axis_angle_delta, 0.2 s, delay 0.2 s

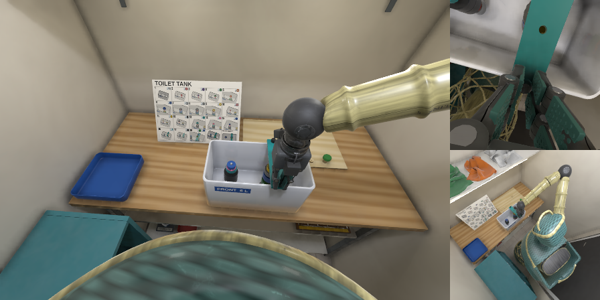R 456 -62 225, 0 -1 -100, 18 -98 1, 13. Base. Camera 126 20 702, 63 17 -75, 26 -97 0

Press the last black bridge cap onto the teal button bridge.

position: 0.0 0.0 -1.0; rotation: 0.48 -0.86 0.17 0.1; gripper: 0.7
base: 0.0 0.0 0.0
